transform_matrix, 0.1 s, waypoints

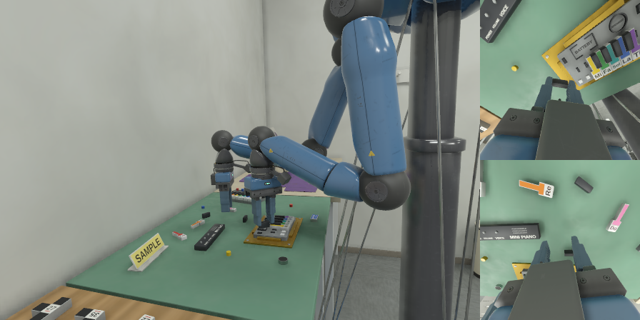R 475 -4 861, -1 1 -100, 23 -97 -1, 45. L 307 129 874, 1 0 -100, -73 -69 -1, 31. Base. Camera 95 885 1161, 34 -93 -15, -94 -33 -5
right matrix: 0.973 0.231 -0.012 0.475 0.231 -0.973 0.006 -0.004 -0.010 -0.008 -1.000 0.861; gripper: 0.045
left matrix: 0.687 -0.727 0.010 0.307 -0.727 -0.687 0.002 0.129 0.005 -0.009 -1.000 0.874; gripper: 0.031
base: 0.000 0.000 0.000

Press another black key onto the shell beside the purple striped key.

right matrix: 0.983 -0.181 0.000 0.535 -0.181 -0.983 -0.001 -0.025 0.000 0.001 -1.000 0.852
left matrix: 0.311 -0.950 0.001 0.300 -0.950 -0.311 0.000 0.092 0.001 -0.001 -1.000 0.869; gripper: 0.022
